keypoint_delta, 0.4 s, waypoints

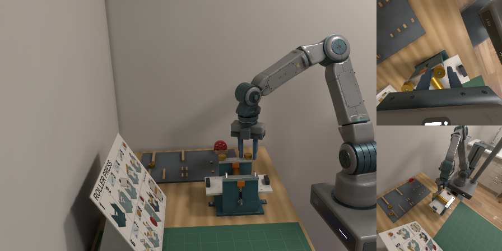R 187 597 1264, 1 100 0, 92 -1 -40, 37. Base. Camera 753, -1 35 94, 100 4 0

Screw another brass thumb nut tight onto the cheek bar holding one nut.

R500478500500499500500499500 B500500500
